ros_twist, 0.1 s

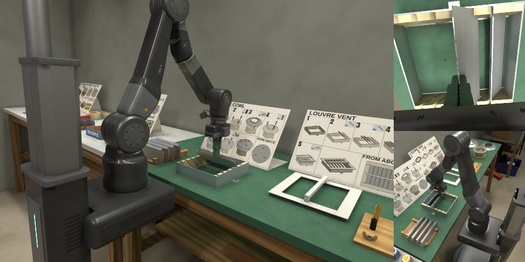R 420 -111 942, 0 0 -100, 100 -3 0, 1. Base. Camera -410 -670 1249, 76 61 -21, 63 -77 5

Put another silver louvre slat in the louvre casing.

twist: {linear: {x: 0.081, y: -0.005, z: -0.072}, angular: {x: 0.00, y: 0.00, z: 0.00}}
gripper: {position: 0.000}
cmd_vel: {linear: {x: 0.000, y: 0.000}, angular: {z: 0.00}}
